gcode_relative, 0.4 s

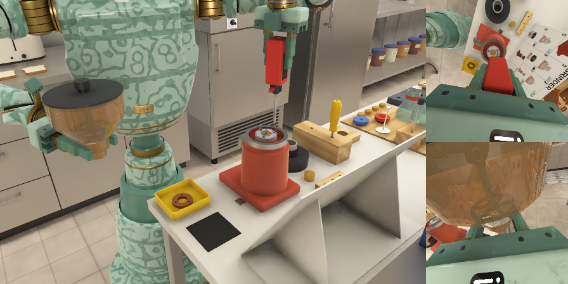R 517 -104 1080, 69 70 -18, 71 -70 0, 52. L 381 315 1155, 1 -1 -100, 84 54 0, 43. Base. Camera 1086 -38 1374, -85 22 -49, 27 96 -3

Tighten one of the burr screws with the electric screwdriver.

T1 G91 G1 X0.0 Y0.0 Z0.0 A0.0 B0.0 C0.0 S41.4
T2 G91 G1 X0.0 Y0.5 Z-14.8 A0.0 B0.0 C0.0 S33.8
